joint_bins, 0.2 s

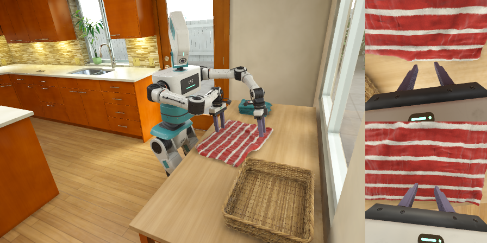R joints 85 7 -94 109 78 -87 110, 336 45 858, 10 2 -100, -12 -99 -4, 55. L joints 93 20 -103 71 -92 72 -120, 600 108 861, 18 -1 -98, -13 99 -4, 56. Torso joints 335. Base. Camera 983 -1164 1558, -57 71 -42, 80 59 -8

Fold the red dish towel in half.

127 116 124 118 126 128 117 110 122 102 129 93 129 128 102 111 128 128 128 128
